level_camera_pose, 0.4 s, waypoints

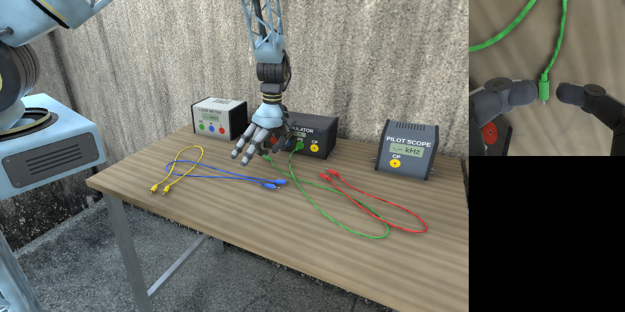R 97 454 884, -3 100 -2, -85 -4 -53, 18, tips 0 -22 158, 30 125 156, 0 20 160, -30 125 156. Camera 489, -2 46 89, 100 5 0
R524614471497600498415496447018t500500500i500500500m500500500r500500500

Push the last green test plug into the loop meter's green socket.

R524621471497600498417496445018
